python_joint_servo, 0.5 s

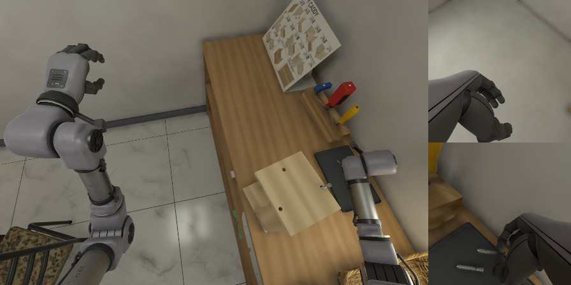R joints 4 34 85 -1 -74 69, 452 -591 838, 1 -1 -100, 40 -92 2, 0, tips 16 38 108, 21 53 110, 5 44 67, -12 41 60, -27 39 54. L joints 23 9 131 6 -68 0, 580 293 1212, 74 4 -67, -67 9 -74, 36, tips 15 -21 124, 23 -72 125, 5 -73 125, -13 -72 122, -34 -74 110. Torso joints 480. Base. Head 0 66. Camera 220 0 1570, 41 0 -91, 0 -100 0
right.servo_j([0.066, 0.596, 1.489, -0.016, -1.293, 1.202])
right.gripper.move(0.000)
right.move_thumb(0.016, 0.038, 0.108)
right.move_index(0.021, 0.053, 0.110)
right.move_middle(0.005, 0.044, 0.067)
right.move_ring(-0.012, 0.041, 0.060)
right.move_little(-0.027, 0.039, 0.054)
left.servo_j([0.394, 0.155, 2.286, 0.106, -1.195, 0.004])
left.gripper.move(0.036)
left.move_thumb(0.015, -0.021, 0.124)
left.move_index(0.023, -0.072, 0.125)
left.move_middle(0.005, -0.073, 0.125)
left.move_ring(-0.013, -0.072, 0.122)
left.move_little(-0.034, -0.074, 0.110)
torso.move(0.480)
base.move(0.000, 0.000, 0.000)
head.move(0.000, 1.150)

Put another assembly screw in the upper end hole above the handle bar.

right.servo_j([0.018, 0.681, 1.794, 0.134, -1.186, 0.771])
right.move_thumb(0.017, 0.041, 0.106)
right.move_index(0.021, 0.049, 0.108)
right.move_middle(0.005, 0.044, 0.068)
right.move_little(-0.028, 0.039, 0.053)
left.move_middle(0.005, -0.074, 0.125)
left.move_ring(-0.013, -0.073, 0.122)
left.move_little(-0.033, -0.074, 0.110)
